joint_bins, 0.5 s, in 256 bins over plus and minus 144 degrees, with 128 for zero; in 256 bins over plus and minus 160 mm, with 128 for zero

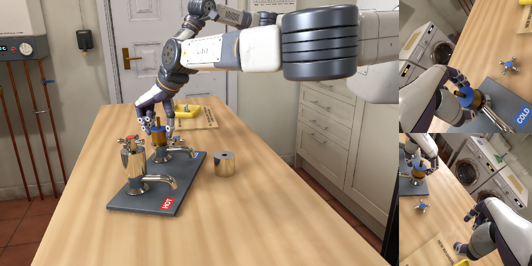R joints 89 33 -77 84 81 -66 11, 649 -84 202, 0 0 -100, 76 65 0, 30, tips 15 15 124, 15 77 125, 6 44 74, -10 40 66, -22 39 60. L joints 91 45 -97 90 76 -49 24, 648 181 94, 0 0 -100, -89 45 0, 45, tips 15 -16 124, 24 -77 125, 6 -77 125, -10 -41 64, -22 -40 58. Torso joints 707. Base. Camera 412 912 368, 17 -92 -35, -99 -16 -4

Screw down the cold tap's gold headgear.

128 128 128 128 128 128 128 80 128 128 128 128 128 128 128 128 128 128 128 128 128 128 128 128 118 128 127 112 99 181 122 128 128 128 128 128 128 128 128 128 128 129 129 129 129 128 130 128 128 128
